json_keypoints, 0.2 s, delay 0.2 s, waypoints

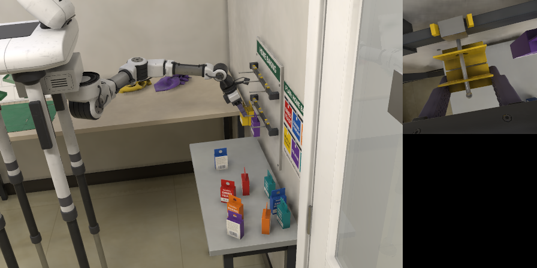R 886 253 202, 43 -1 -90, -3 -100 0, 55. Base. Camera 506 -1520 1093, 9 87 -48, 99 -14 -7
{"arm": {"points": [834.3, 254.4, 309.7, 887.3, 291.2, 201.7, 885.4, 215.8, 201.4]}, "base": [0.0, 0.0, 0.000]}

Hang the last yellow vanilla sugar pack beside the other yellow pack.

{"arm": {"points": [833.9, 254.0, 310.0, 886.8, 300.7, 202.1, 885.3, 206.3, 201.8]}, "base": [0.4, 0.3, 0.001]}
